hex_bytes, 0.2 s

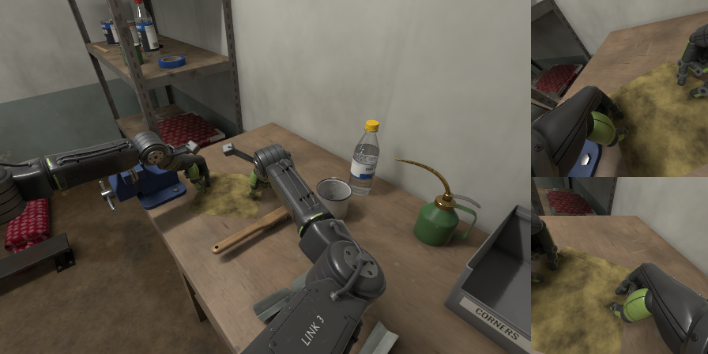R -55 513 626, -33 94 7, 23 0 97, 7, tips 15 32 125, 16 64 126, 7 44 74, -10 40 66, -21 39 60. L -201 513 654, 26 96 -7, -23 -1 -97, 6, tips 15 -32 124, 15 -61 126, 6 -43 74, -10 -40 67, -21 -39 60. Camera 529, -2 60 80, 100 4 0

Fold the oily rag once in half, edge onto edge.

8037F97FB800800800FFF7F481F8017FA7E27FA800800800800800800800800800800801800800800800FF78017E78008048267F6800800800800800800800800800
